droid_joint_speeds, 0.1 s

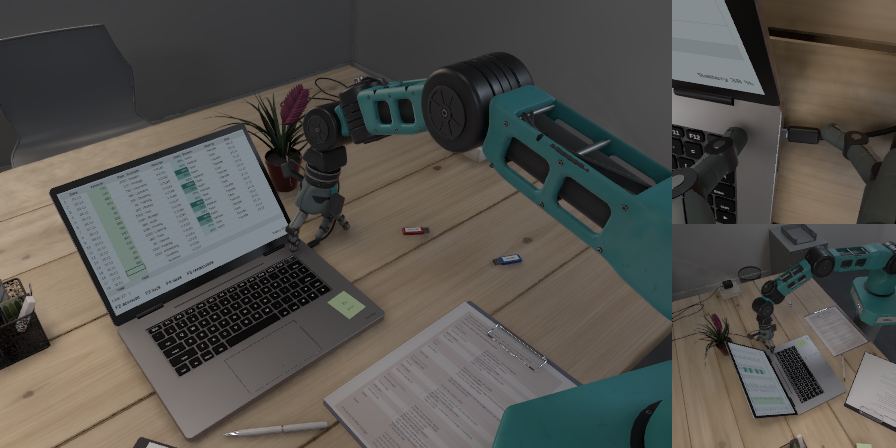R joints -17 76 50 -21 51 92, 624 261 21, -4 22 -97, 51 -83 -21, 51, tips 0 -33 122, 19 82 112, 0 32 123, -19 86 109. Camera -127 442 676, 74 -23 -63, -29 -96 1

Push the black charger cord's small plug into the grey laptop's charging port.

[-0.04, -0.01, 0.10, 0.18, -0.14, -0.07, 0.53, 0.000, 0.000, 0.000, 0.000, 0.000, 0.000, 0.000, 0.000, 0.000, 0.000, 0.000, 0.000]
